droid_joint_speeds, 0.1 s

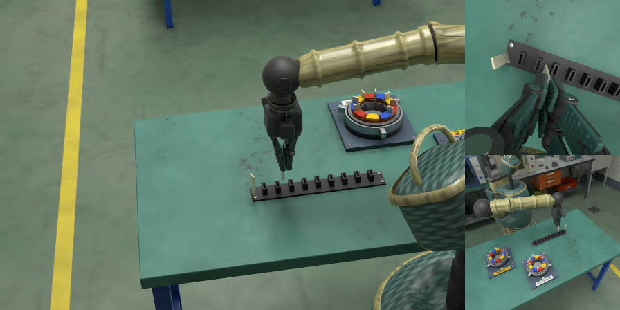R joints 135 33 61 106 126 81 84, 665 -82 116, 0 0 -100, -40 -92 0, 3. Torso joints 404. Base. Camera -492 737 1234, 68 -40 -61, -54 -84 -6

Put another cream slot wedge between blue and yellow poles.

[0.09, 0.39, 0.00, -0.04, -0.07, 0.30, -0.29, 1.00, -0.001, 0.000, 0.000, 0.00]
